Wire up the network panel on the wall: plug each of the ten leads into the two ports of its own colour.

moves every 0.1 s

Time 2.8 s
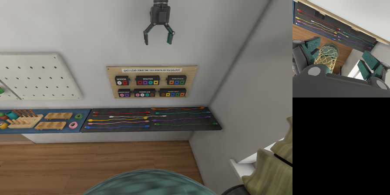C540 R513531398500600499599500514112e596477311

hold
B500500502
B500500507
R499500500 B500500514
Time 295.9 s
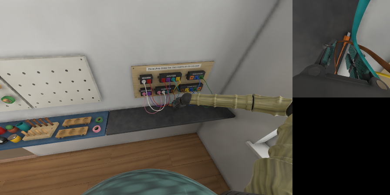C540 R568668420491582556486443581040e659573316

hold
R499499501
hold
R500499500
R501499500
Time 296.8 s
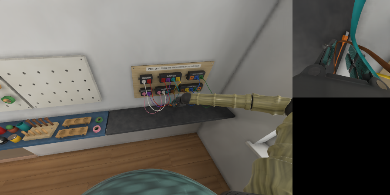C540 R568668420491583555486444582038e658573318

R498506509490500498500
R497507511487500498494
R497508510486500498500
R497508509488500498500
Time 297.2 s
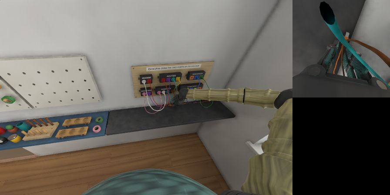C540 R567671425493591540485459590024e651569326

R497509508492500499500
R498509506496500499500e491504510
R499506503
R499502502
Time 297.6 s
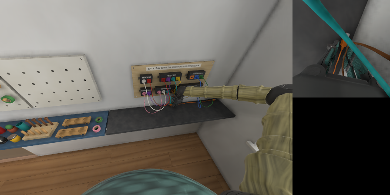C540 R566673427494594534484466593024e647568331

R499502502500500500476
hold
hold
R499502500
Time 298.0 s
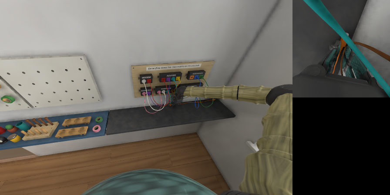C540 R566673427494594535484465592015e647569331

R500502500
hold
hold
R501494495
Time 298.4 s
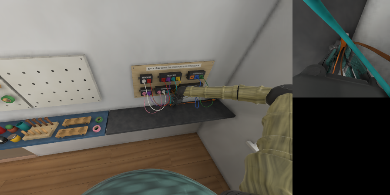C540 R566673427494594535484465592015e647569330

R502485488
R503479480499501500500
R506480473499502500500e517497480
R510488463498503500500e521501474
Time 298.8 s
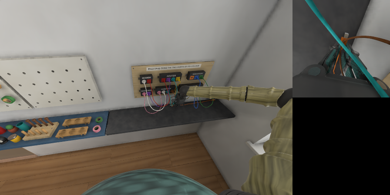C540 R569667417495594533486466593015e653568324

R513497453497505500500e523502469
R515503448497506500500e524505466
R515503447497505500500e524507464
R515502447496505499500e522508464
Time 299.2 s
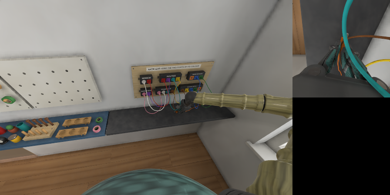C540 R575667395497595530493470595015e663569310

R515502446496506499500e521511462
R514497447496507500500
R513492449496508500500
R511488452495511501500
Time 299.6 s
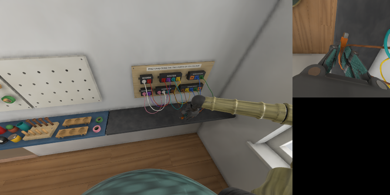C540 R581661376499598521498479598015e672572293

R509489452499518501500
R509486454502525501500
R500500500501498500500 B500500500
hold
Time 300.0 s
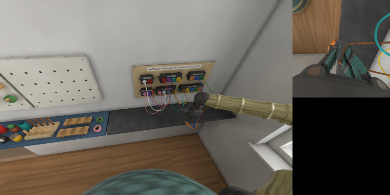C539 R581655375500598517498483598005e674571290

hold
hold
hold
R500507495
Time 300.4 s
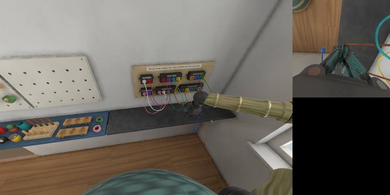C540 R582656374500599517499483599003e673570291

R501508496499502501500
R502505495
R501503495
hold
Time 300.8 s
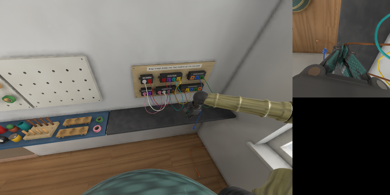C540 R581656374500599517499483599003e673570292

R501504497
R501503497
R500503498
R500502498
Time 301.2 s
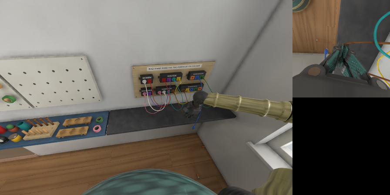C540 R581656375500599517499483599003e672570292

R500502498
hold
hold
hold
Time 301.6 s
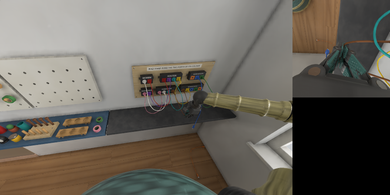C540 R581656375499599516500484599003e672570292

hold
hold
hold
hold
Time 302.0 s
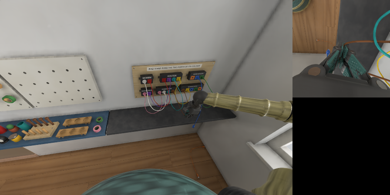C540 R581656375499599516500484599003e672570292

hold
hold
hold
hold
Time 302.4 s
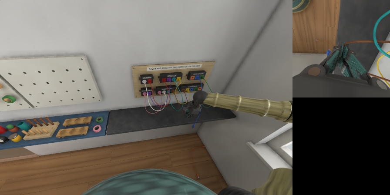C540 R581656375499599516500484599003e672570292

hold
hold
hold
hold
R499498502500501500510
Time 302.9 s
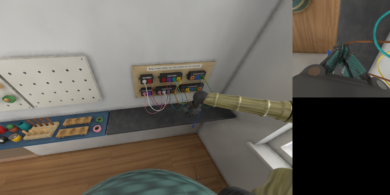C540 R581656375499599516500484599003e672570292

R497492507500501500527
R496486511500501501500
R496482512499501501504
R497479509497499500500
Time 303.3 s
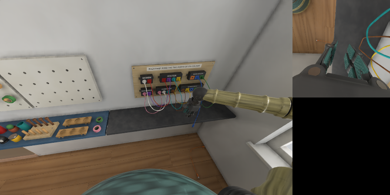C540 R580651379499599516501484599032e671567295

R497476505494498499500
R497475500492497499500
R497474497492497499500e496493507
R498478497493497500500
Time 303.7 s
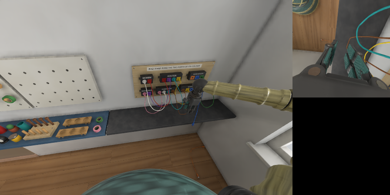C540 R579641380499600507497493600032e669563298

R499483497494498500500
R499490499496499499500
hold
hold
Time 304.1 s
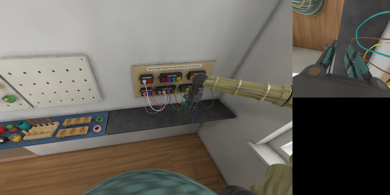C540 R579635379500600500494500600032e668561300

hold
hold
hold
hold
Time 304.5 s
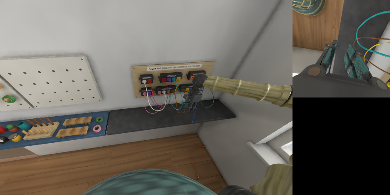C540 R579635379500600500495500600032e668561300

hold
hold
hold
hold
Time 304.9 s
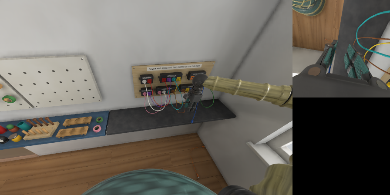C540 R579635379500600500495500600032e668562300

hold
hold
hold
hold
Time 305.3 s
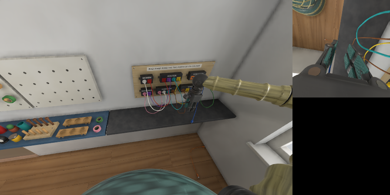C540 R579635379500600500495500600032e668562300

hold
hold
hold
hold
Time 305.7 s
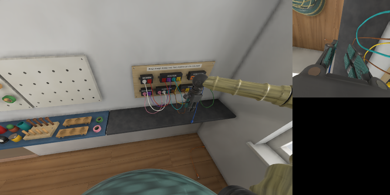C540 R579635379500600500495500600032e668562300

R498502498500497500500
R497505495500493500500
R495508492500488500500
R492510490501485500500
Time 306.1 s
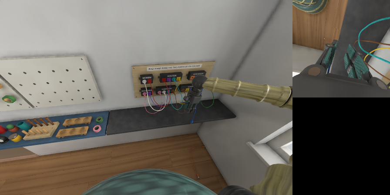C540 R578637377500600499484501599032e668562300

R491511489501483500500
R491511488500482500500
R491511488500482500500
R491512489500483500500
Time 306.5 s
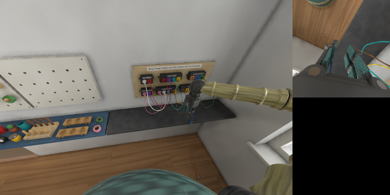C540 R574642372500600500459500591032e668563300

R490511489500483500500
R488511489501483500500e498503504
R481516485501483500500e497504508
R475521481500484500500e491503516
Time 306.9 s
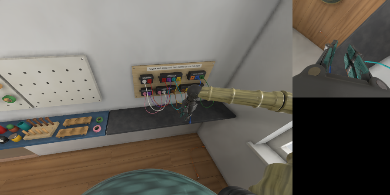C540 R568649367500600500437499578032e667564303

R476519485500487500500e492501516
R482513489500491500500
R491505494
R497501498
